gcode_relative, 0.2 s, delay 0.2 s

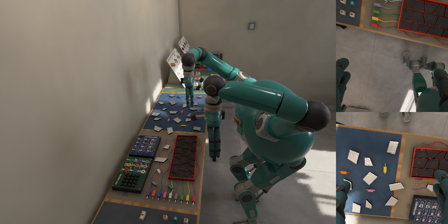R 436 -58 225, 0 0 -100, 0 100 0, 126, tips 0 -75 146, 12 74 147, -12 74 147. L 369 379 265, 0 0 -100, 0 -100 0, 126, tips 0 75 145, 12 -74 147, -12 -74 147. Base. Camera 475 1004 786, 8 -85 -52, -100 -4 -8

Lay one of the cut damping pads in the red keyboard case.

M100 (base) 20.0 22.5 2.3
